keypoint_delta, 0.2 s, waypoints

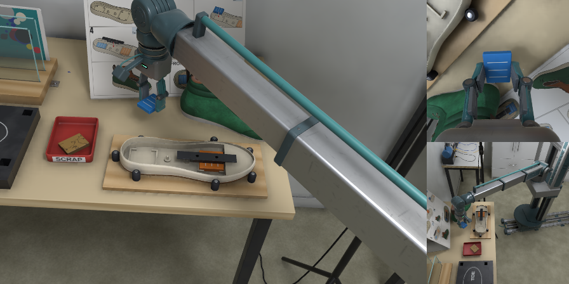R -71 628 772, 0 100 0, -79 0 62, 41. Camera 1509, 9 69 71, 99 -12 0

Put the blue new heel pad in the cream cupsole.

R499500463484499496515499501
